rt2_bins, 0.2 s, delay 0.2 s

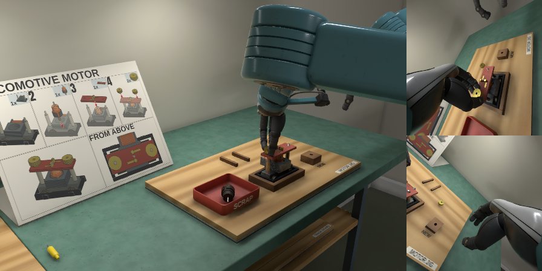R 467 -212 170, 0 0 -100, 99 -15 0, 42, tips 15 18 124, 24 76 126, 7 75 125. L 517 46 112, 0 0 -100, -66 75 0, 17, tips 15 -31 124, 23 -63 125, 6 -62 125. Base. Camera 114 822 472, 57 -74 -36, -79 -61 1

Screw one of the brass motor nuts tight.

0 128 128 128 128 128 128 144 128 128 128 128 128 128 128 128 128 128 128 128 128 128 75 250 128 128 128 128 128 128 128 128 128 128 128 128
